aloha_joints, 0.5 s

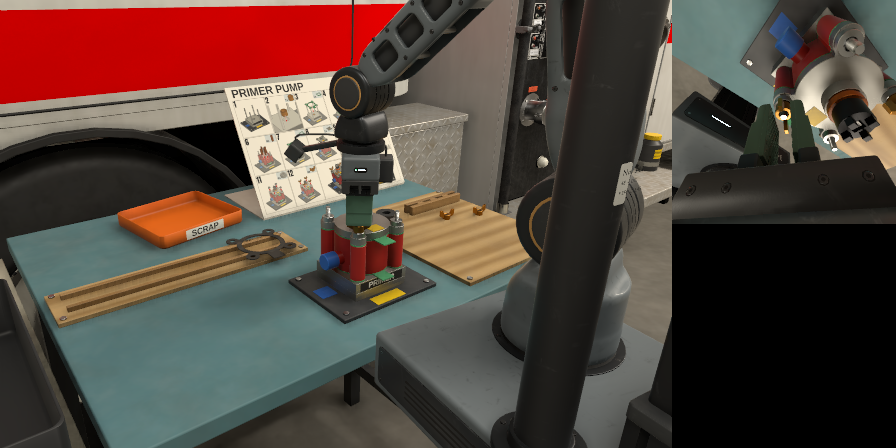R joints -21 1 132 0 46 -37, 353 115 144, 0 0 -100, 85 -53 0, 16. Torso joints 509. Base. Camera -316 539 466, 80 -46 -39, -49 -87 1
[-0.374, 0.024, 2.304, 0.001, 0.808, -0.641, 0.17, 0.509, 0.000, 0.000, 0.000]

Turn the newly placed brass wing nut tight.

[-0.375, 0.027, 2.303, 0.000, 0.807, -0.640, 0.15, 0.509, 0.000, 0.000, 0.000]
